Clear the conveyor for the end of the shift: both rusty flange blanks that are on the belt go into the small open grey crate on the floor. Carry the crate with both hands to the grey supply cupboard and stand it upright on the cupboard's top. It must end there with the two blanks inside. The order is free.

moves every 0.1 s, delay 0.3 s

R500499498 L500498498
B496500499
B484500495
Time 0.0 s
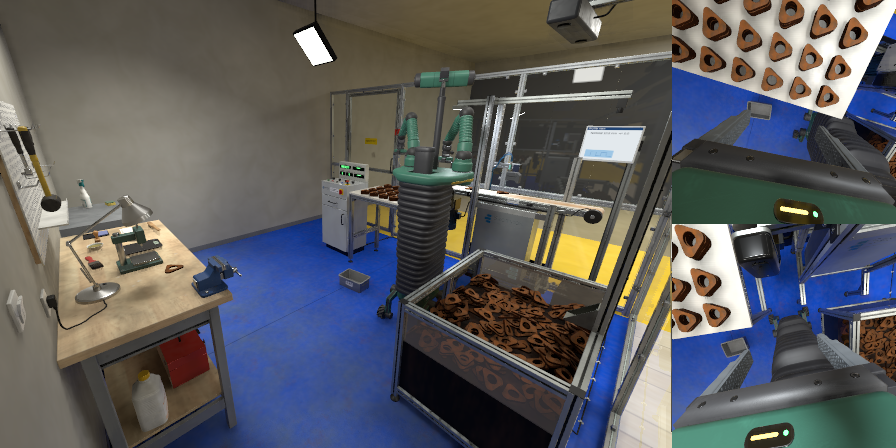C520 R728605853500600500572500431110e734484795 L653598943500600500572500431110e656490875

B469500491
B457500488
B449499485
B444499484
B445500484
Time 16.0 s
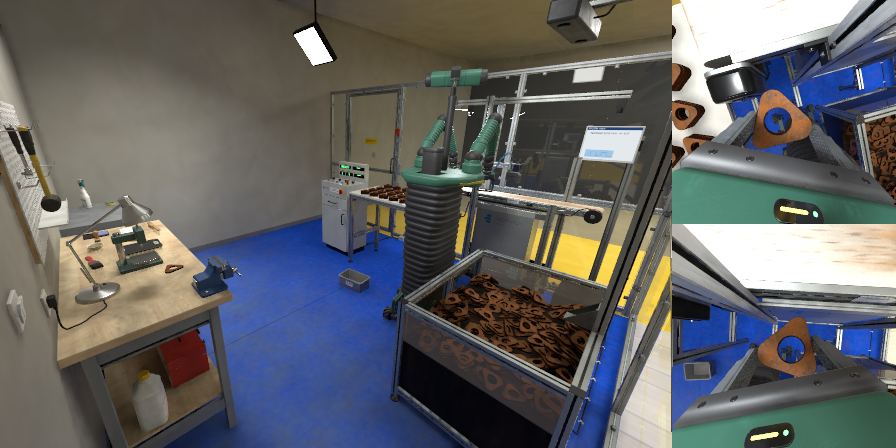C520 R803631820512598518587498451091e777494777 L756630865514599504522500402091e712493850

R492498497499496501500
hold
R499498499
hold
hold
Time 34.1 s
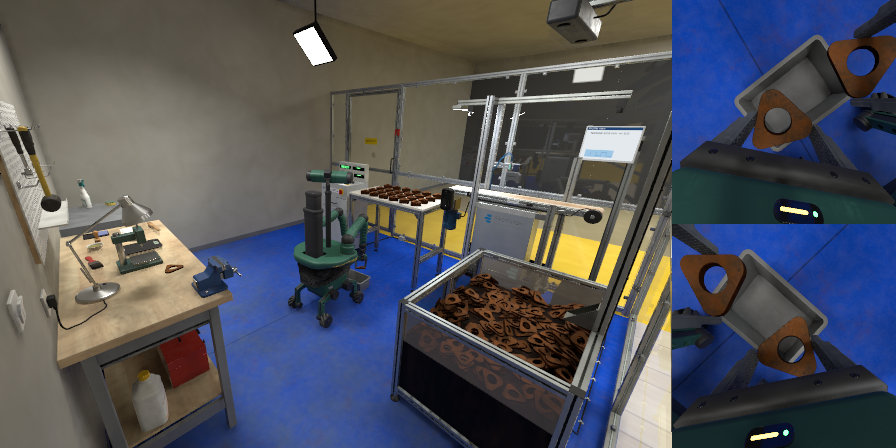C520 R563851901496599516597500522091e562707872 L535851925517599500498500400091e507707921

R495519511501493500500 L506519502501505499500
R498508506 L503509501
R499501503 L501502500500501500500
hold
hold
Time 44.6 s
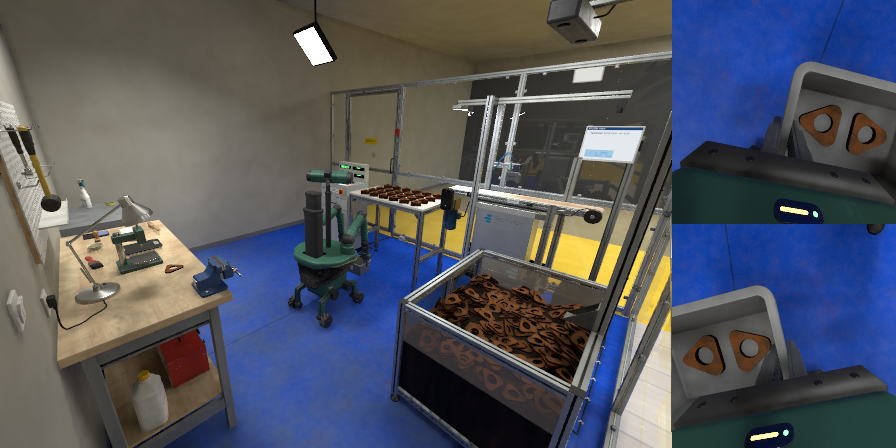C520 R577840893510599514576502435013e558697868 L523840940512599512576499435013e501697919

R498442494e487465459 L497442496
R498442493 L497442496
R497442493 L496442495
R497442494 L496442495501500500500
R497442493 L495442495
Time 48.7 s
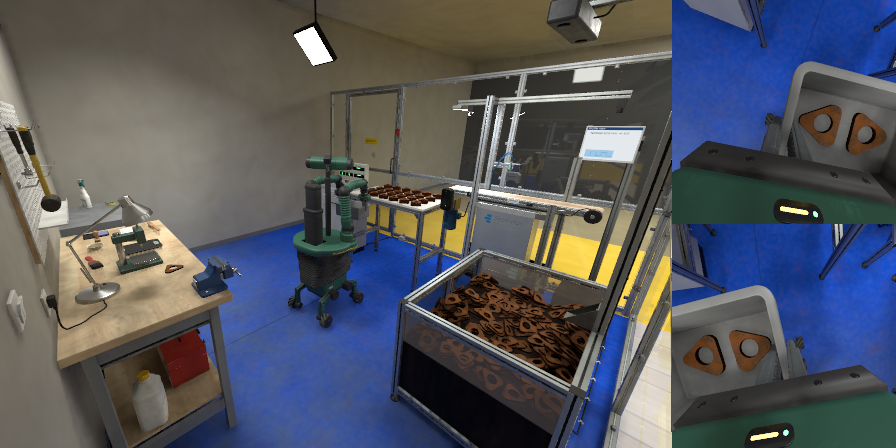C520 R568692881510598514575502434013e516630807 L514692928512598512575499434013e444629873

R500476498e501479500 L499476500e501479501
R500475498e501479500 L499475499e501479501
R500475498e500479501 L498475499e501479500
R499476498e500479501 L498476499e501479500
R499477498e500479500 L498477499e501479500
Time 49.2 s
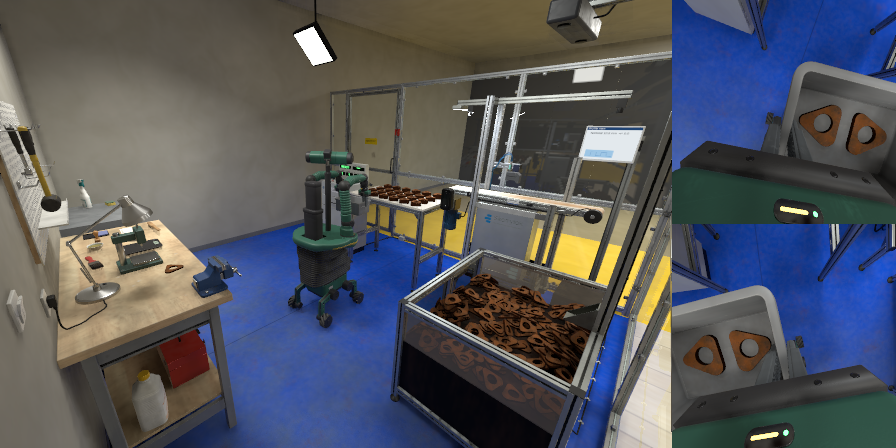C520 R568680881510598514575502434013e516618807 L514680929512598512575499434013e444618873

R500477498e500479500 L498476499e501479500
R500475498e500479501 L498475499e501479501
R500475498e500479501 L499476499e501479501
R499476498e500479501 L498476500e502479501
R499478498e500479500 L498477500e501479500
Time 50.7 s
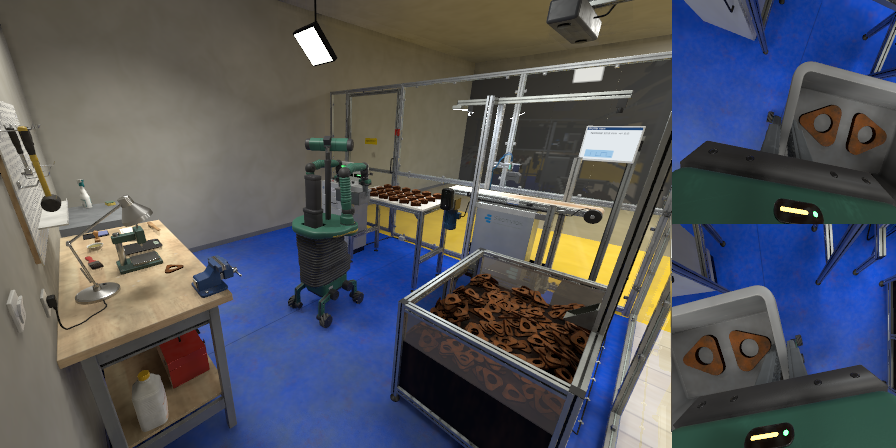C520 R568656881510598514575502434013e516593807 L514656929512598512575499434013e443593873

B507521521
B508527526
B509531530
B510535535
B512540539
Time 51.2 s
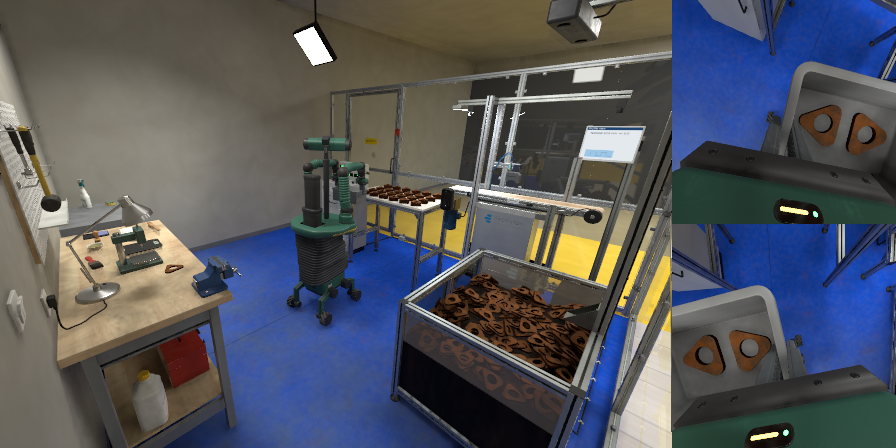C520 R561656892509598515578502438013e513593816 L505656936511598513578499438013e437593877

B513544543
B513548547
B514551551
B515555554
B516558557
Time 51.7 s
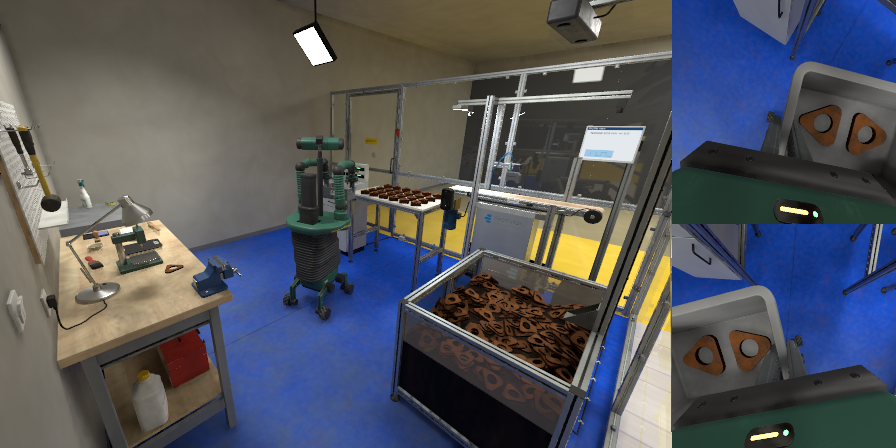C520 R537656925507598516587502451013e502593839 L474656960509598515587499451013e419593889

B517561560
B517563562
B517565564
B518567565
B518568567
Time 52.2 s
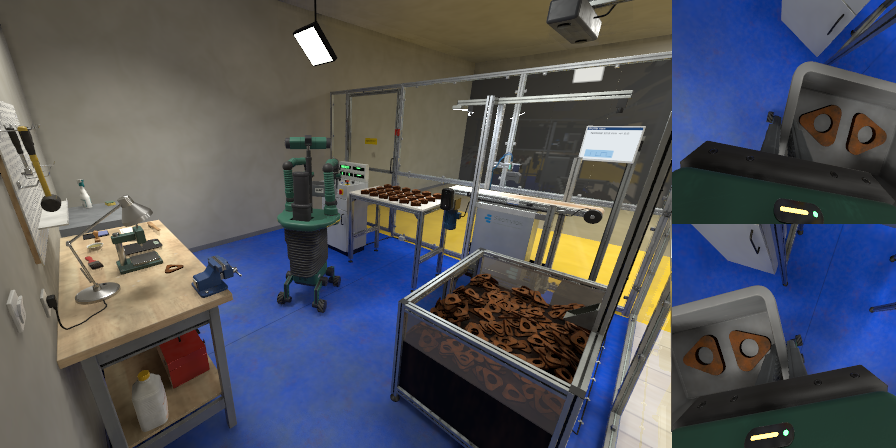C520 R500656958504598517595502469013e481593870 L432656981506598516595499469013e389593901

B518569568
B518570568
B518570568
B518570568
L499496497 B518569568
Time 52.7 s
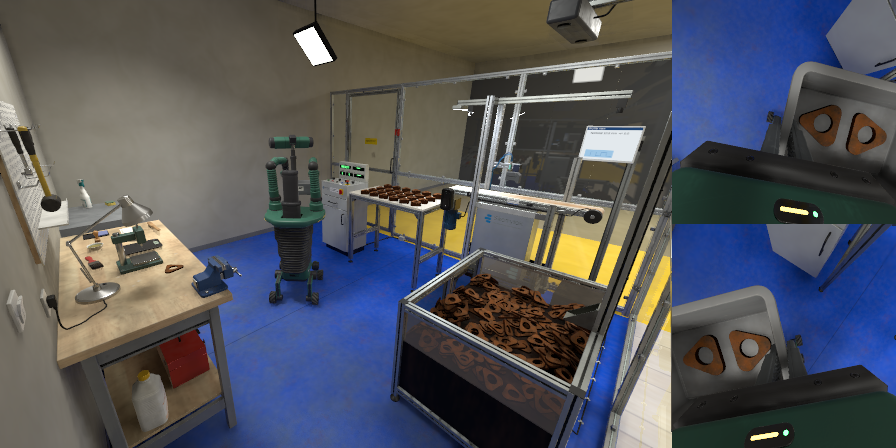C520 R443656991499598517600502494013e447593900 L371656995502598517600499494013e350593907

B518568567
B518567565
B517565564
B517563562
B517561559
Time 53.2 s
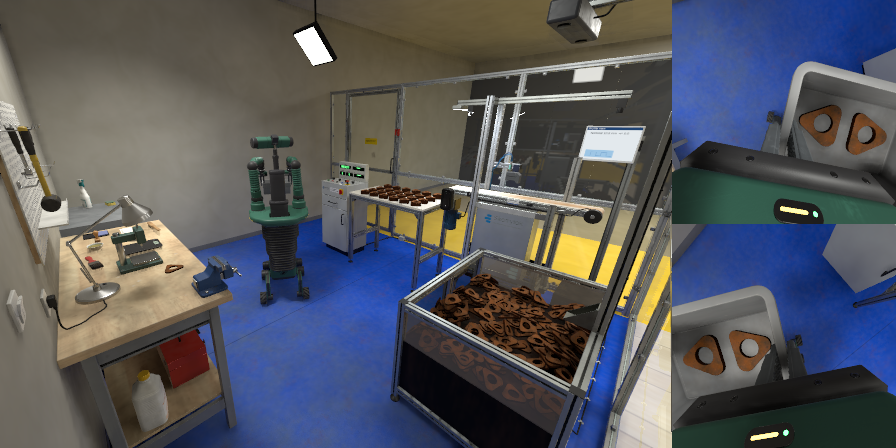C520 R371656999494598516597502523013e406593921 L301656992497598517597499523013e310593902

B516558557
B514554554
B514551550
B514548547
B512544543
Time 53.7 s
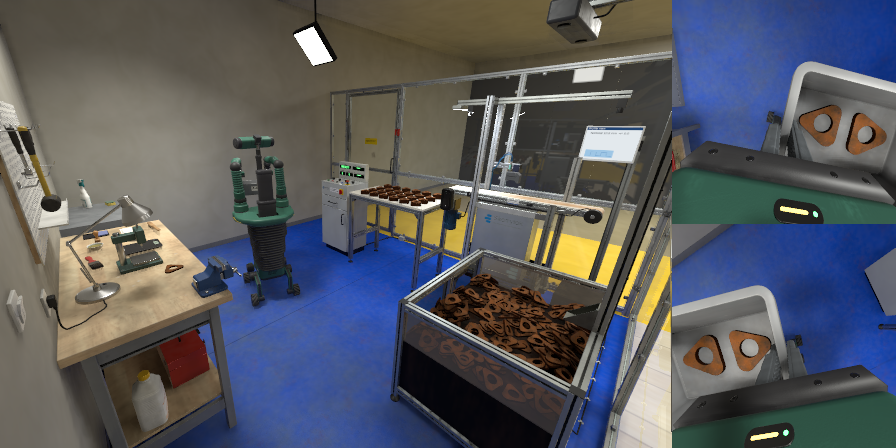C520 R316656999491598515590501543013e364593931 L252656977494598516590499543013e276593890

B511539539
B510535535
B509531530
B508526525
B507521521
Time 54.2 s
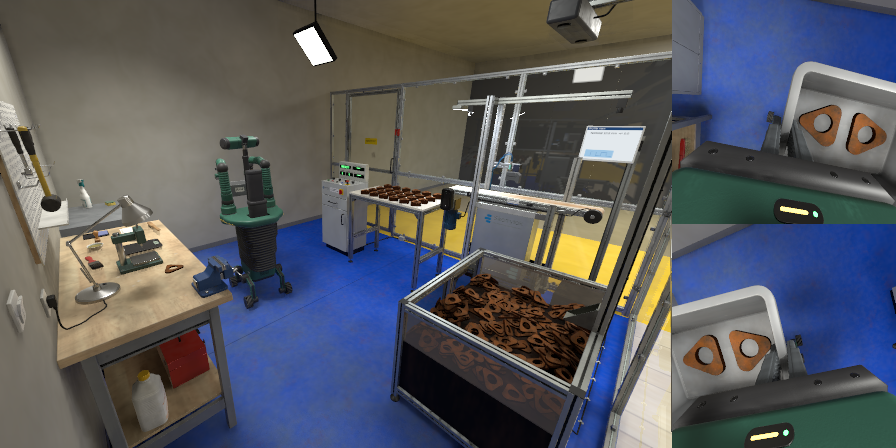C520 R272656998489598513581501558013e333593931 L214656956491598515581499558013e253593875

B505516516
B503511511
B502506506
B502501503
B504498504
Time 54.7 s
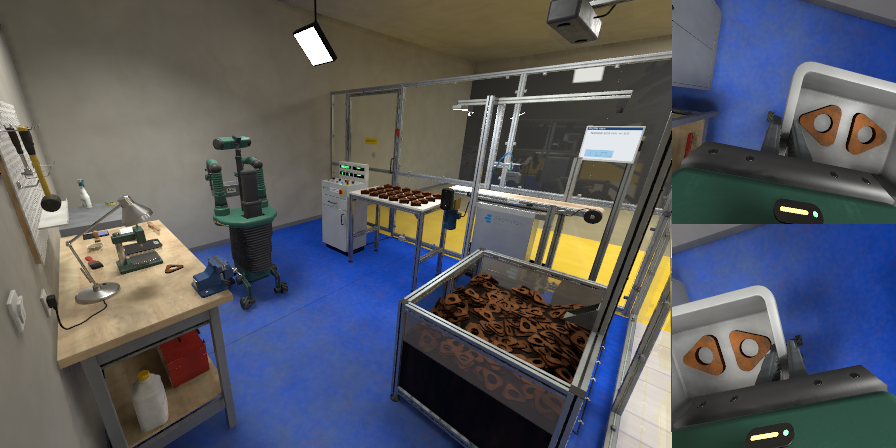C520 R249656989488598512575501566013e317593929 L195656942490598514575499566013e242593866

B509497509
B515496515
B520495521
B525494527
B530493532
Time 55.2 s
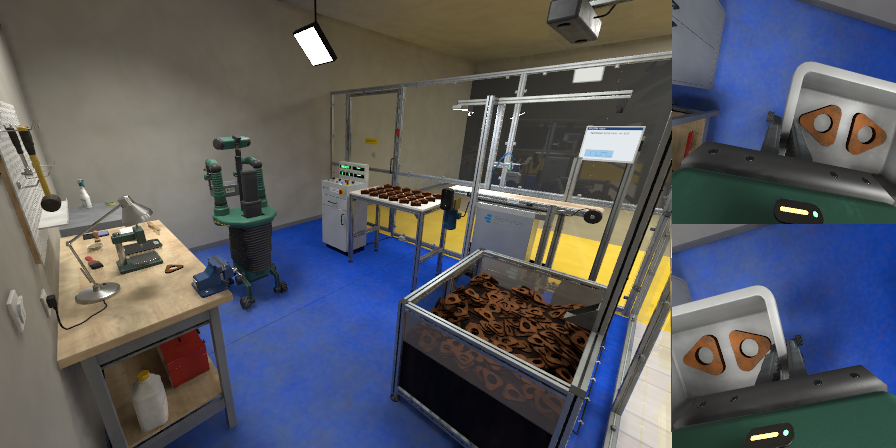C520 R245656991487598512573502568013e313593931 L192656942489598514573499568013e241593866

B535492536
B540491541
B544490546
B548489550
B552489554
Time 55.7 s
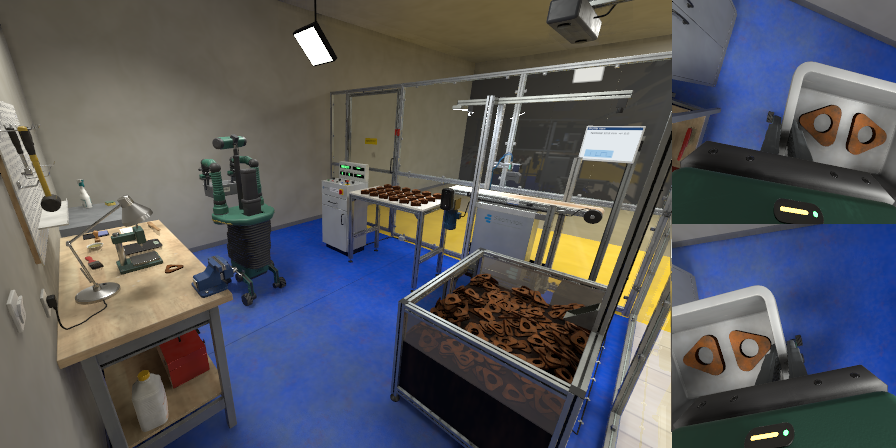C520 R227656998486598510566502575013e301593947 L180656944488598512566499575013e236593875

B556488557
B559488561
B562487564
B564487566
B566487568
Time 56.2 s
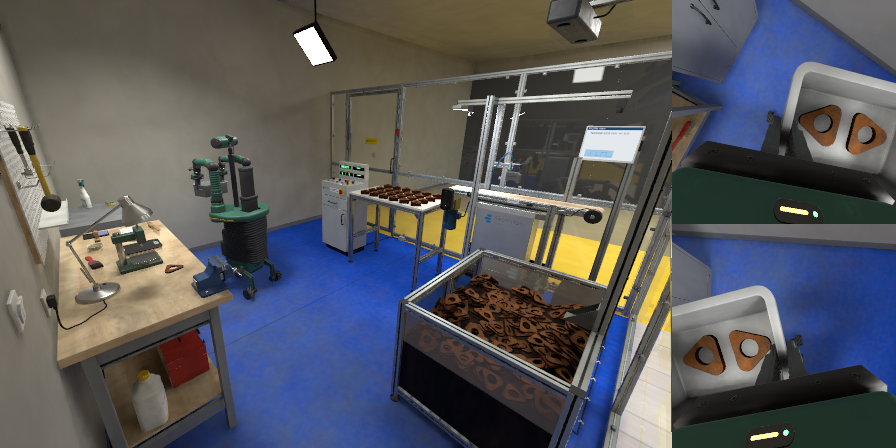C520 R192656999484598507549502587013e275593973 L157656947485598509550499587013e226593889

B568487570
B569486572
B570486573
B571486573
B571486573
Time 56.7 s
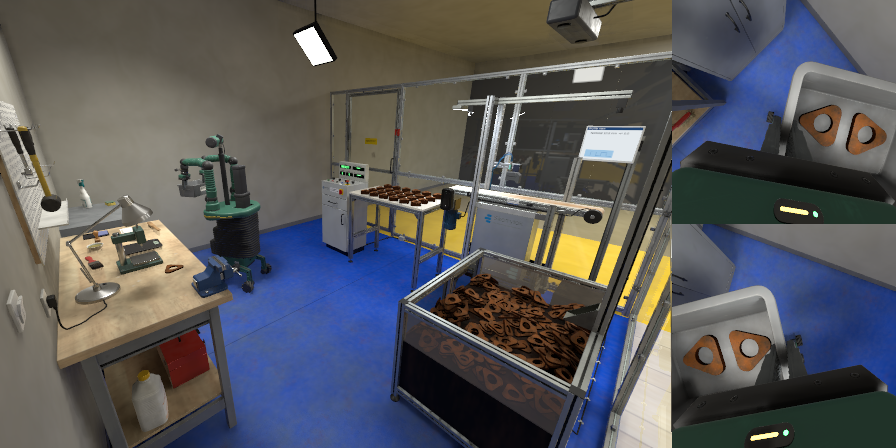C520 R140656999483598502523502597013e234593998 L124656941483598505523499597013e208593904

B570486573
B569487572
B569487571
B567487570
B565487567
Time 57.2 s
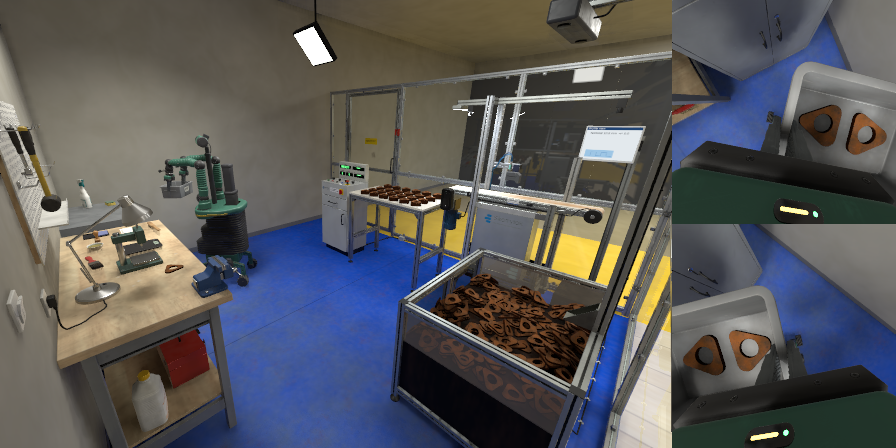C520 R089656998483598497494502600013e184593999 L094656926483598500494499600013e186593914

B563487565
B560487562
B557488559
B553489556
B550490552
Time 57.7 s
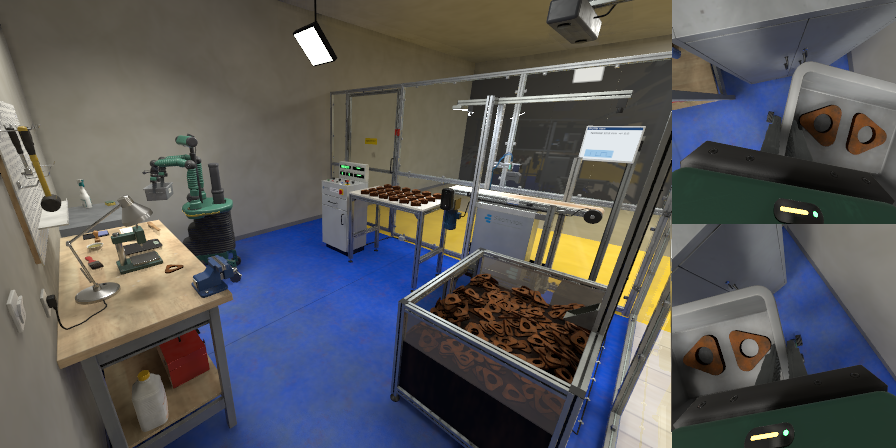C520 R048656973484598493468502595013e135593999 L071656905483598495468499595013e162593918

B546490547
B541491543
B537491539
B533492534
B527494529
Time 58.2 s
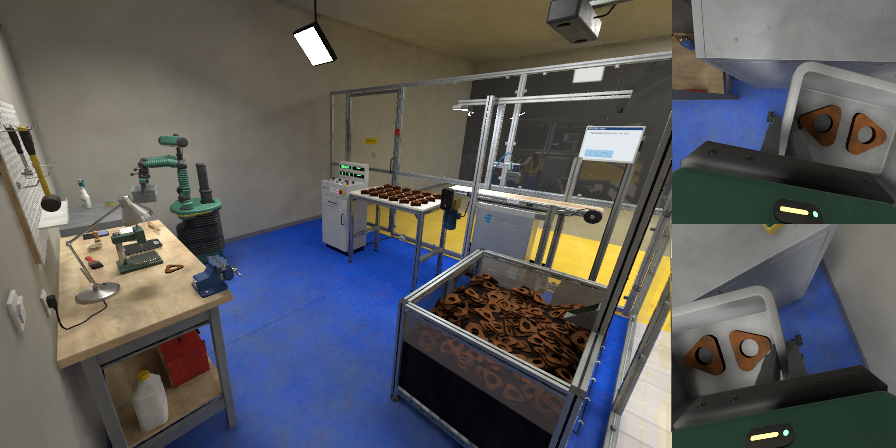C520 R021656947486598490450502586013e097593999 L057656885485599492450499586013e144593916

B522495523
B517496518
B512497513
B507498507
hold
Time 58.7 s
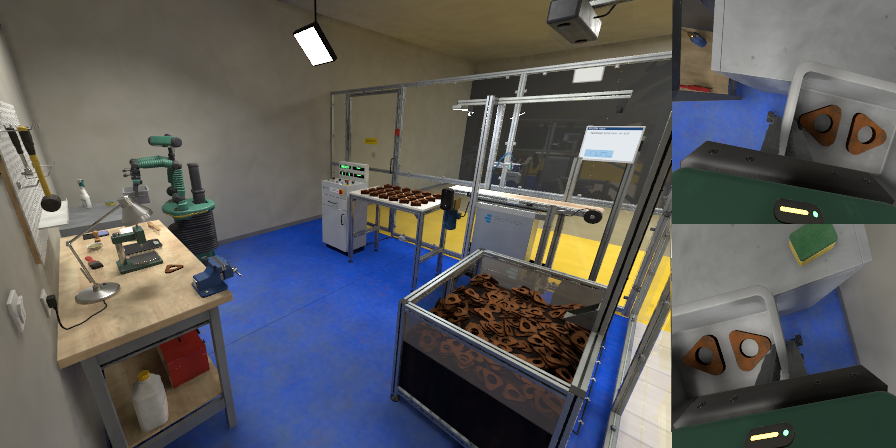C520 R009656930487598488440502580013e076593993 L052656873486598490440499580013e133593914

hold
hold
hold
hold
hold
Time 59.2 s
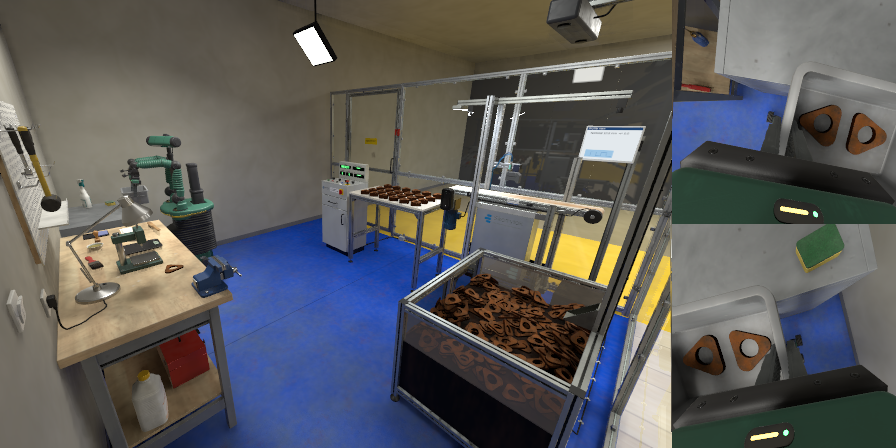C520 R007656928487598488439502579013e072593991 L051656871486598490439499579013e131593913

hold
R502496501500500500500 L502496501500500500500
B507503505
R501497501 B520507514
B531512521
B533513522
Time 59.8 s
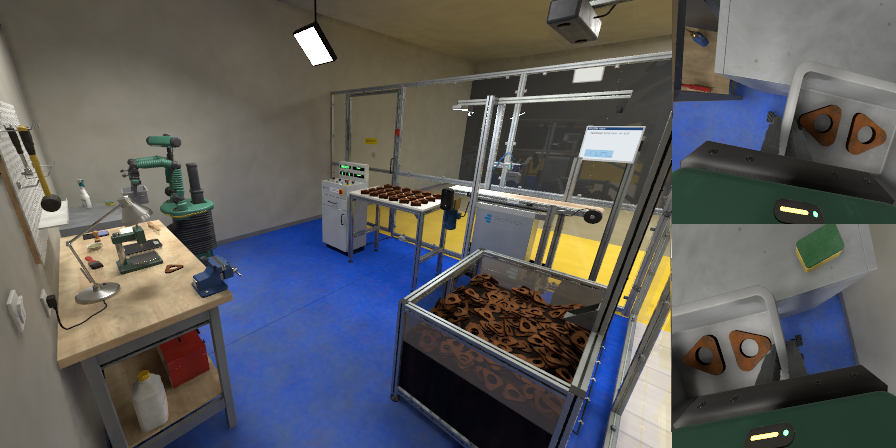C520 R007656927487598488439502579013e072593990 L051656871486598490439499579013e131593913

B527510518
B514505510
L504493508
hold
hold
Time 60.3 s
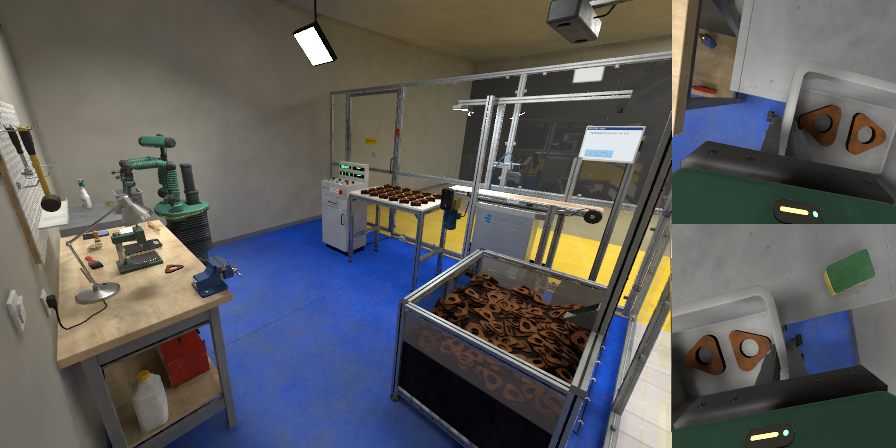C520 R001657906489599488433502575013e062593975 L049657853487599490433499575013e126593902

hold
hold
hold
hold
R502496502500500501500
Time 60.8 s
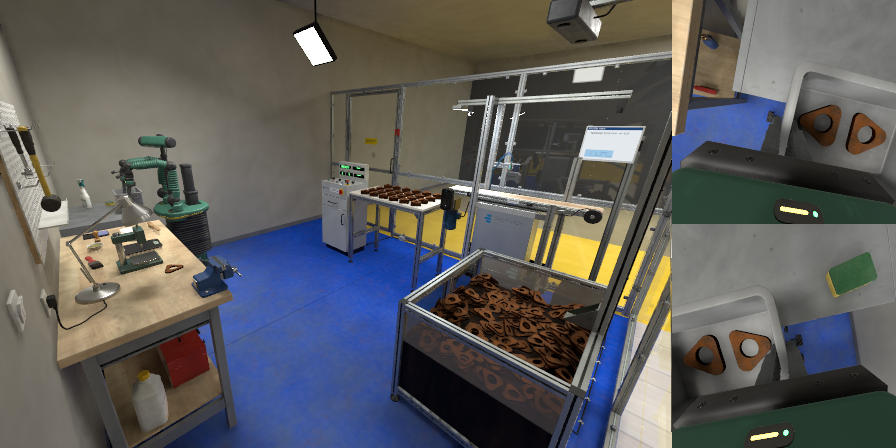C520 R002656907489599487433502574013e062593974 L050656854487599489433499574013e126593901

hold
hold
R495497496 L496497496
R488498490 L488498490
R478500482 L478499482
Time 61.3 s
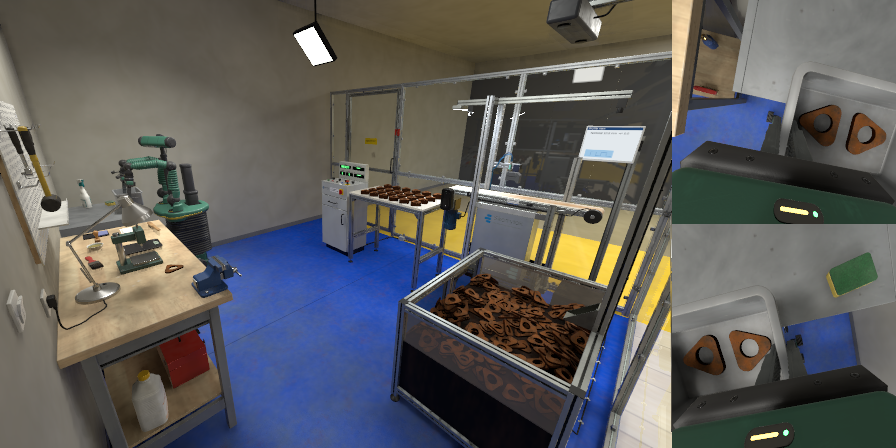C520 R002656907488598487433502574013e062593974 L050656853486598489433499574013e126593901

R470501476 L470500476
R466501472 L466501472
R465502471 L465501471
R464501470 L465501470
R464501470 L464500470
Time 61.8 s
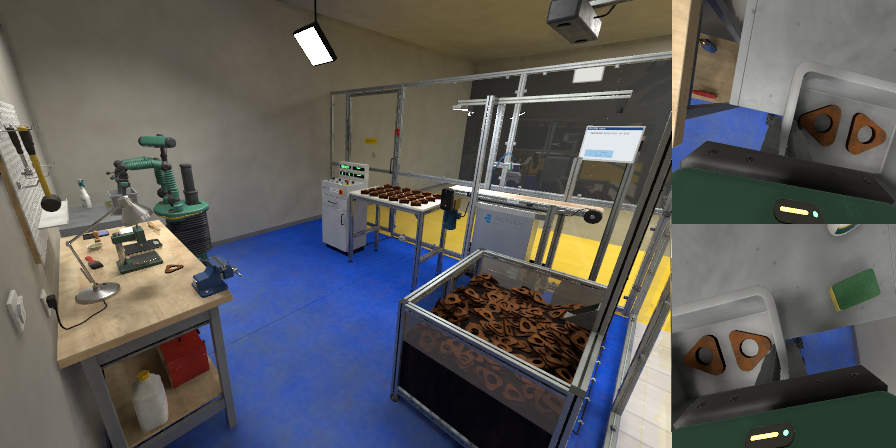C520 R000657899489599488433502574013e051593968 L041657846487599490433499574013e115593896

R464501470 L464500470
R464502470 L465501470
R467503471 L467503472
R470506475 L470506475
R480512483 L480512483
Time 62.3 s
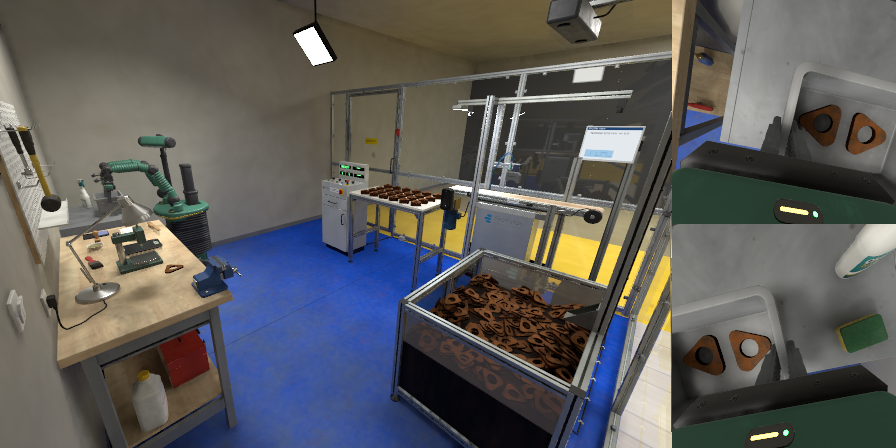C520 R000660882489599488433502574013e029599953 L021660829487599490433499574013e092599883

R491517492 L491517492
R500513499 L499512499
R503506502 L503505503
R503502502 L503501503
R502500502 L502501502
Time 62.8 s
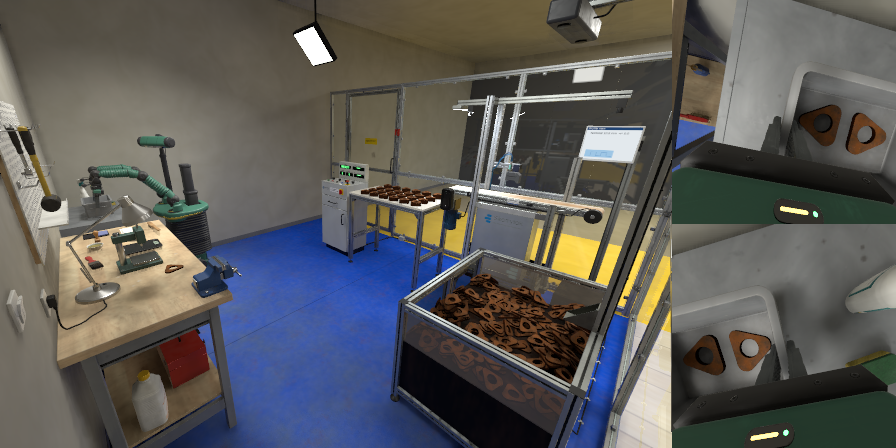C520 R000666870489599487433502574013e016610941 L007666817487599490433499574013e078610873

R502501501
hold
hold
R501497501 L501497501500500500500
hold
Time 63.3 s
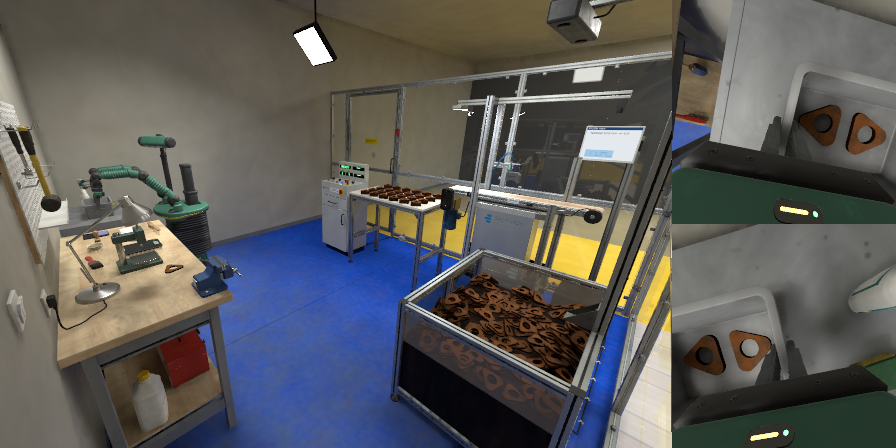C520 R000670870488598487433502574013e016610941 L007670817486598490433498574013e078610873

hold
hold
L502496501
hold
hold
hold
R501498501500500500533 L501498501500500500533
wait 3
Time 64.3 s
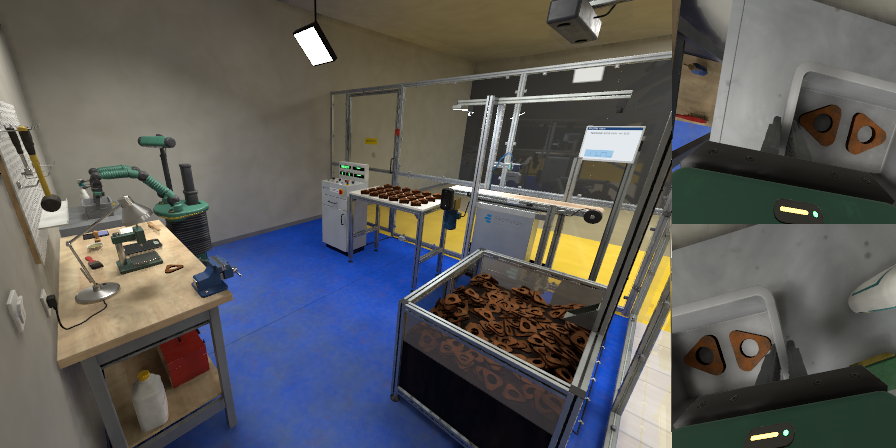C520 R000670870488598487433502574013e016610941 L007670817486599490433498574013e078610873

hold
hold
hold
hold
R502497501 L502498501
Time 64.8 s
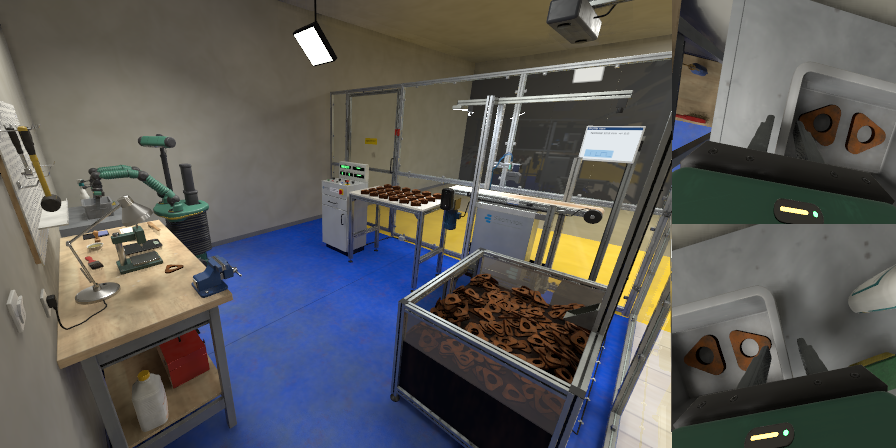C520 R000670870488598487433502574046e015610941 L007670817486598490433498574034e078610873

R504493503 L503493503
R506486505 L506484505499500500500
R509472508 L509470508
R512460512 L513460511
R517455516 L517456515
R523457521 L523458520
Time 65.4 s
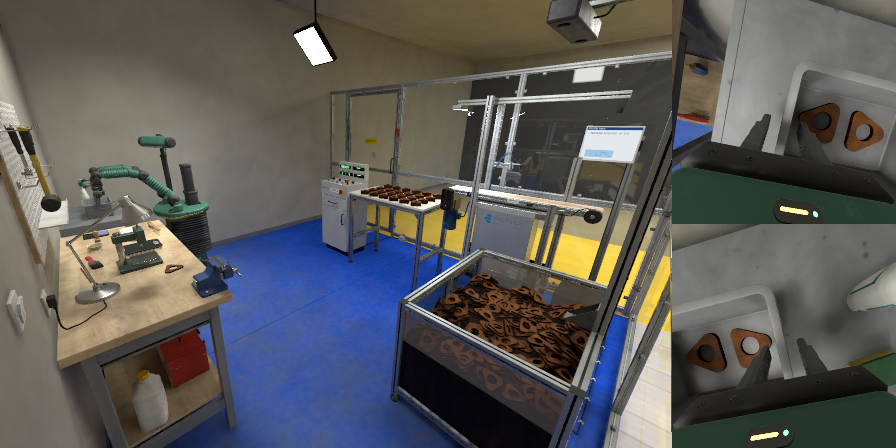C520 R000668871488598487433502574046e016609941 L007668818486599490433498574046e079609874

R529466527 L530466527
R535475532 L535474532
R536480533 L536480533
R533484530 L533484530
R524489522 L524489522
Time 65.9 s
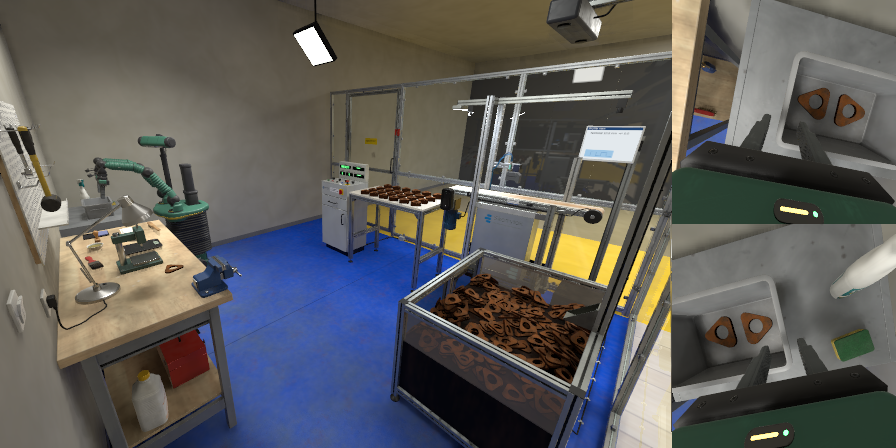C520 R000647880488598487433502574046e025602949 L018647827486598489433499574046e088602880

R515493514 L515493514
R507497507 L507497506
hold
hold
hold
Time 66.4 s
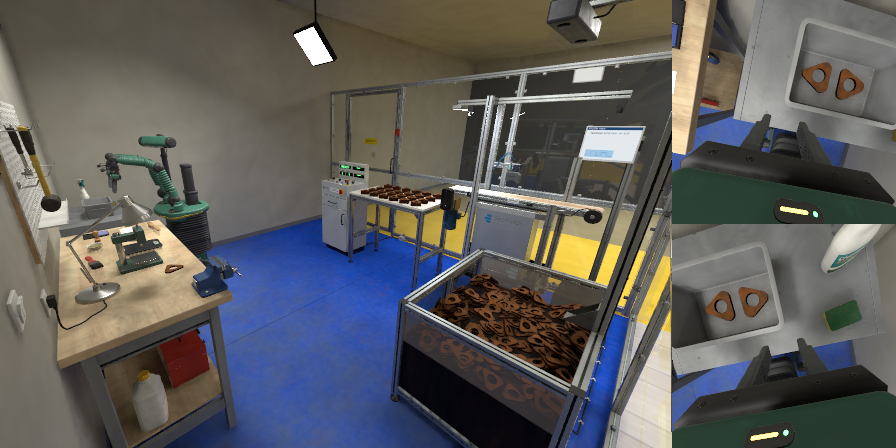C520 R000640894488598487433502574046e040595961 L033639841486598488433499574046e104595890

hold
hold
L501499502
R501499502
hold
L501498501
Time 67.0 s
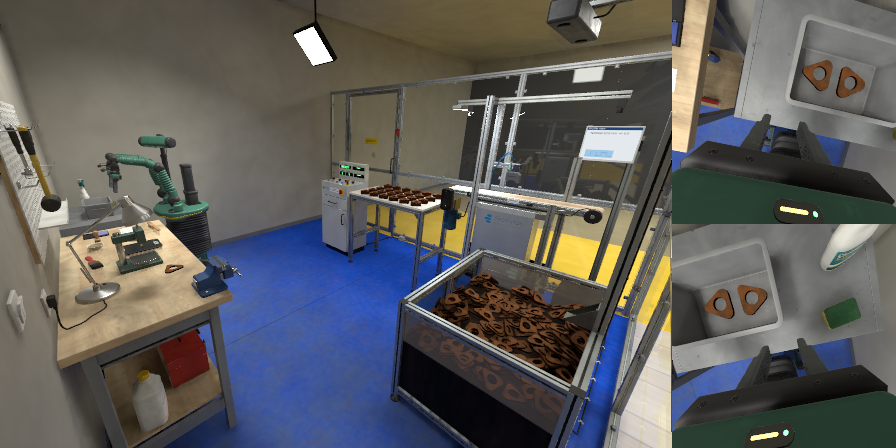C520 R000640894488598487433502574046e041595961 L033640841486598489433499574046e104595890

hold
hold
hold
hold
hold
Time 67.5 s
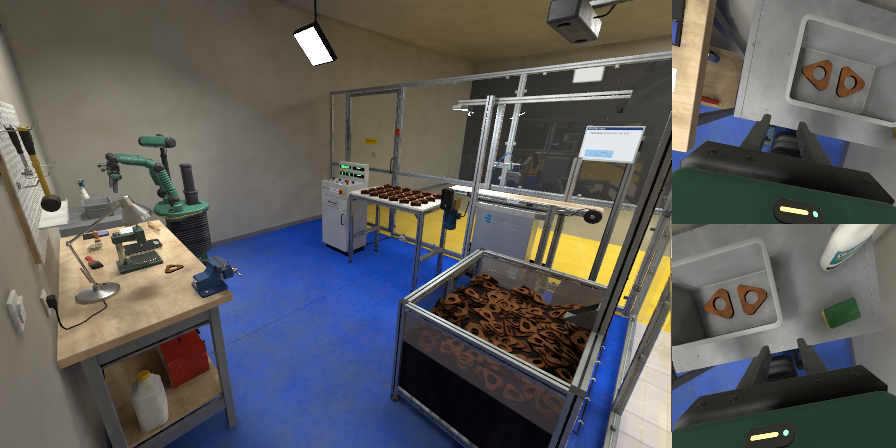C520 R000640894488598487433502574046e041595961 L033640841486598489433499574046e104595891

hold
hold
hold
hold
hold
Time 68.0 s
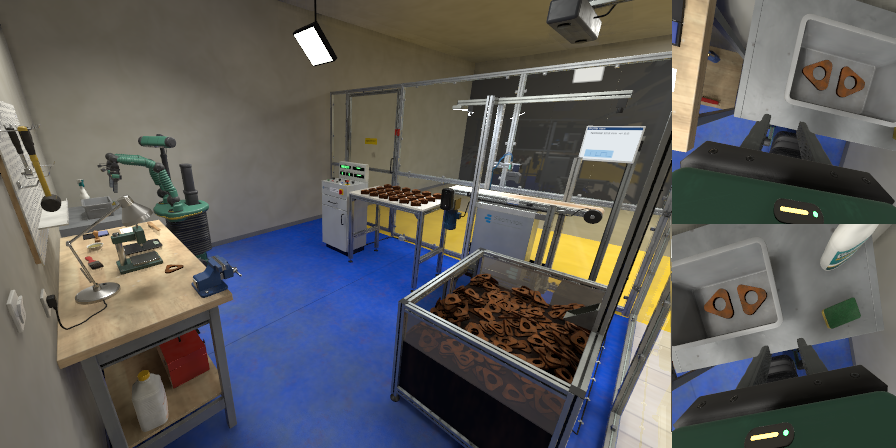C520 R000640894488598487433502574046e041595961 L033640841486598489433499574046e104595891

done
